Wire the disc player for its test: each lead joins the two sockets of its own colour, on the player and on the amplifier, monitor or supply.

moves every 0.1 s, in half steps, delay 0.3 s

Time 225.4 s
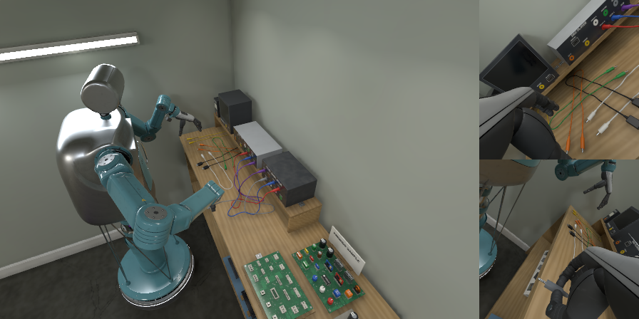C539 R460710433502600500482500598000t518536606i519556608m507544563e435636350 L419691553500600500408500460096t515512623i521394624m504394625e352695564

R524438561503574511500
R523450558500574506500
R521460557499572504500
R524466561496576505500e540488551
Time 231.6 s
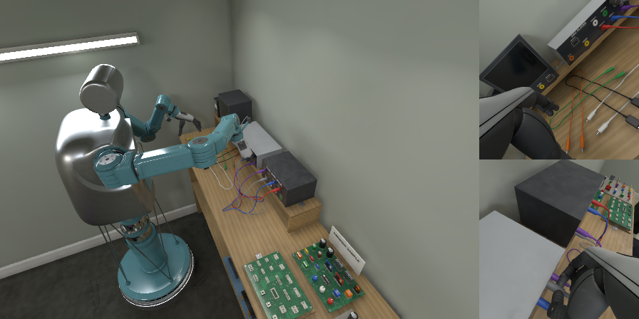C539 R501693493513586549535542416000t516536605i519556608m507545563e460632425 L419690553500600500408500460096t515512623i521394624m504394625e353696564

Li496500500m500547485
Li495500500m501556465
Li496500500m502543453
Lm502519463
hold
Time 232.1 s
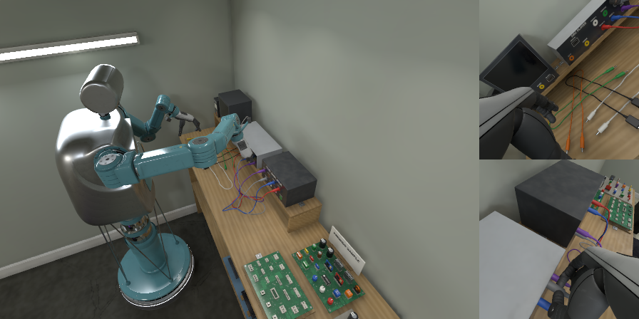C539 R501693493513586549535542416000t516536605i519556608m507545563e460632425 L419690553500600500408500460087t515512623i519395624m504426619e353696564

hold
hold
R505500504t502510495i502489494 L510504503t500495501i500510501m500500499e498496506
R497500501500500500500t500499500i500499500 L518508504498500499500t500489502i500516501e496492511
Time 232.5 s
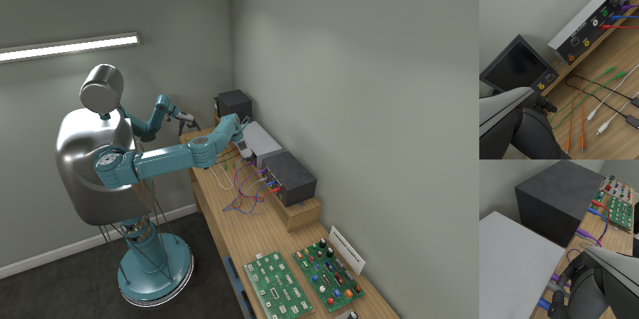C539 R501693493513586549535542416000t516536605i519556608m507545563e460632425 L419690553500600500408500460072t515512623i516395624m506456576e353696564

R496500501i500501500 L524512504t500488501i500516497e496488518
R497502501499498502500t500498500i500502500 L525514506496500499500t500488499i500513489e495484522
Rt500498500 L529516507t500490494i501512483e495482522
R497500501t500497500i500502500 L531518508496500499500t500489487i501510486e498490512
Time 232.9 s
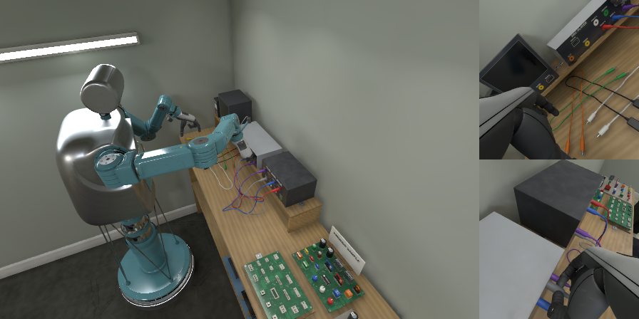C539 R501693493514586549535542416001t516535606i518557609m507545563e460632425 L421691554500600500408500460058t515505625i516407625m506456574e352695565

R494492494t500492501i499509499m500499504 L534520511497502497500t501489484i501510493
R489484488t501494501i499509499m500499506 L536522514495502496500t501490487i501510498
R480478479t501497500i499506499m500500506 L535524516t501488493i501510500
R469480473498498499500i500501500m500500506 L537528516496500499500t500489497i500505500
